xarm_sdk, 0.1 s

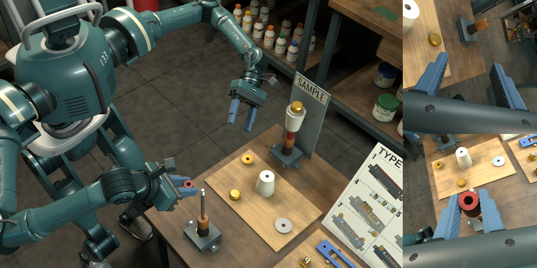R 529 -62 287, 25 74 -63, 94 -33 -1, 25. L 459 250 193, 33 -82 -46, -54 -57 62, 56. Base. Camera 930 -503 1168, -41 50 -76, 77 63 0
right.set_servo_cartesian([528.6, -62.3, 286.8, -178.8, -51.3, 69.9])
right.set_gripper_position(192)
left.set_servo_cartesian([459.0, 250.5, 193.1, 126.6, -39.1, -3.0])
left.set_gripper_position(435)
base.move(0.0, 0.0, 0.0)

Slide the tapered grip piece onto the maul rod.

right.set_servo_cartesian([529.2, -65.9, 283.8, -179.9, -50.2, 71.4])
right.set_gripper_position(3)
left.set_servo_cartesian([469.2, 268.7, 143.2, 153.6, -44.2, -31.2])
base.move(0.0, 0.1, 0.0)
